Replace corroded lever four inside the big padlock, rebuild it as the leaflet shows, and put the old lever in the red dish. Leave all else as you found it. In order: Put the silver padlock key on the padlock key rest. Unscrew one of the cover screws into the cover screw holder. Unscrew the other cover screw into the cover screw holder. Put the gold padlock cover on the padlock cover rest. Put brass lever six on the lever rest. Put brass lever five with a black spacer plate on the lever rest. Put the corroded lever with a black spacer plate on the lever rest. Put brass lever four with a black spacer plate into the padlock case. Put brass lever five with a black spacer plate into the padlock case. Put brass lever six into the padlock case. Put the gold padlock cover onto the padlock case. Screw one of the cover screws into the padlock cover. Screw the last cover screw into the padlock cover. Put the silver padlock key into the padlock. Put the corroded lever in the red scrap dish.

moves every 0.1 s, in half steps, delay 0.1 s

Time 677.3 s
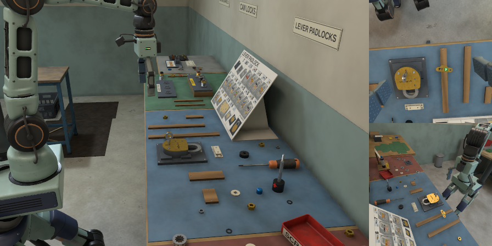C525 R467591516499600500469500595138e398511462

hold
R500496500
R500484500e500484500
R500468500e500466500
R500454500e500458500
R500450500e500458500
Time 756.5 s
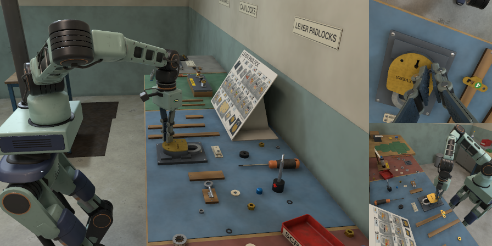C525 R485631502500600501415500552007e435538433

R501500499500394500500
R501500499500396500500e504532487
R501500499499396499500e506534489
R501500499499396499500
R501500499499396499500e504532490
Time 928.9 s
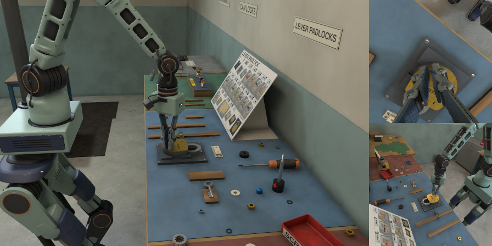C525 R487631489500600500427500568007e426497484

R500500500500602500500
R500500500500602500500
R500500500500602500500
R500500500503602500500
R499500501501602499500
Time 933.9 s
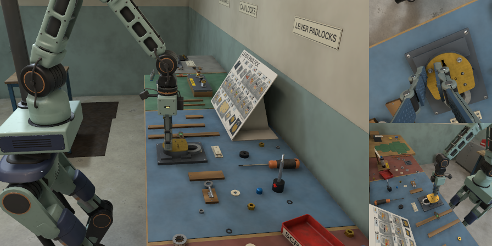C525 R487630489500600499480501598017e426496489

R500500497500398500500
R500500500500398500500
R500500500500398500500
R500500500499396501500
R500500500499396501500
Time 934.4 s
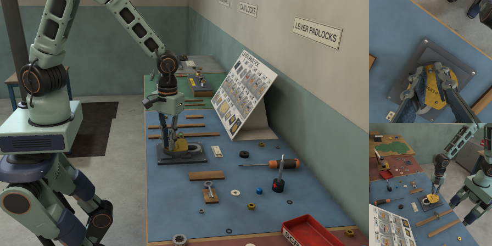C525 R487630489500600500407500537017e426497482

R500500500500398500500
R500500500500398500500
R500500500500396500500
R500500500500396500500
R500500500500398500500
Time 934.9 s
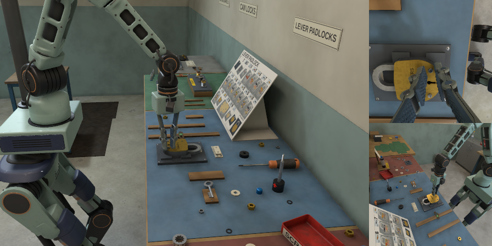C525 R487630489500600500418500443017e425498475

R500502500500398500500
R501502499499398501500
R500500500499398501500
R500500500500412500500
R499502499500438500500e498514469
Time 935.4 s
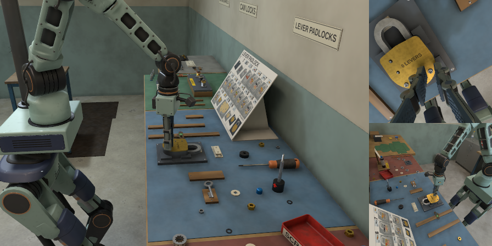C525 R487630489500600500497500400017e425502466

R500504500500464500500
R500502500500486500500
hold
hold
hold
R500500500500500500491
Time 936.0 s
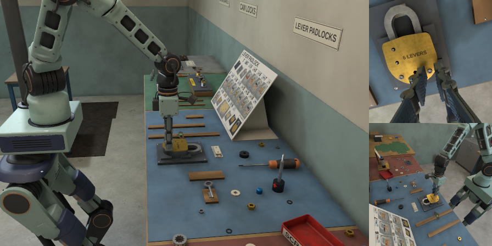C525 R487631489500600500513500401017e425503463

hold
hold
R500500500
R500500500500510500500
R500500500500526500500
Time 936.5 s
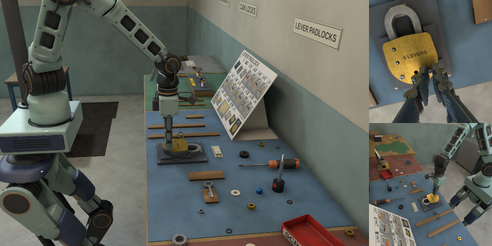C525 R487631489500600500510500401008e425503464

R500500500500550500500
R500500500501578499500
R500500500501596499500
R500500500500602500500
R500500500500602500500
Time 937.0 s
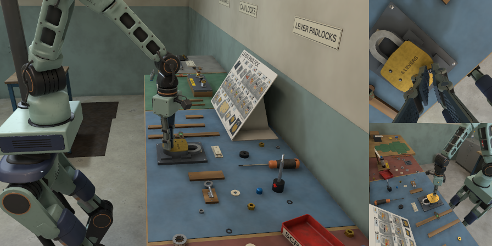C525 R487631489500600500441500420008e425500471

R500500500500604500500
R500500500500602500500
R500500500500602500500
R500500500500604500500
R500500500500604500500
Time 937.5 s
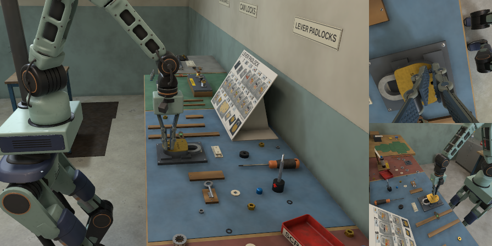C525 R487631489500600500400500506008e426497480

R500500500500602500500
R500500500500602500500
R499500501500602500500
R499500501500604500500
R499500501500604500500
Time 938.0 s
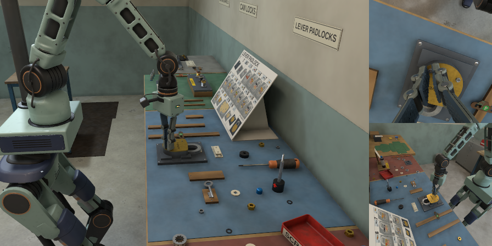C525 R487631489500600500449500586008e426496487

R500500500500602500500
R500500500501602499500
R500500500501602499500
R499500501500602500500
R499500501501602501500
